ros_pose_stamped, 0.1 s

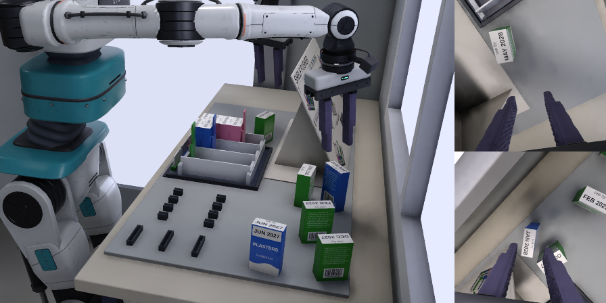R 671 -130 170, 13 8 -99, -82 -55 -15, 41. L 493 278 164, 10 22 -97, -90 44 1, 44. Base. Camera 584 -1228 632, -12 90 -42, 99 15 5
right_pose: {position: {x: 0.6712, y: -0.1301, z: 0.1700}, orientation: {x: -0.878, y: 0.472, z: -0.036, w: 0.066}}
right_gripper: {position: 0.0414}
left_pose: {position: {x: 0.4931, y: 0.2782, z: 0.1643}, orientation: {x: -0.525, y: 0.842, z: 0.067, w: 0.103}}
left_gripper: {position: 0.0438}
base: {forward: 0.0000, left: 0.0000, turn_left: 0.000}

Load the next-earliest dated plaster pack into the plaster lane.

right_pose: {position: {x: 0.6716, y: -0.1288, z: 0.1700}, orientation: {x: -0.878, y: 0.472, z: -0.039, w: 0.070}}
left_pose: {position: {x: 0.4934, y: 0.2784, z: 0.1643}, orientation: {x: -0.525, y: 0.842, z: 0.068, w: 0.103}}
